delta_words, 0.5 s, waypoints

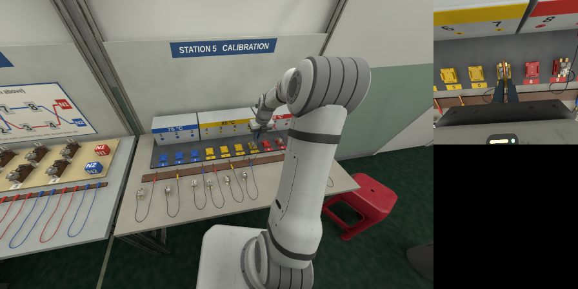R 217 545 574, -1 100 8, 98 0 19, 6. Base. Head 5 46. Camera 637, 0 72 69, 100 0 0

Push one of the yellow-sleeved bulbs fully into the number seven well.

R left 15 down 21 away 49 cw 1 close 6 B500500500
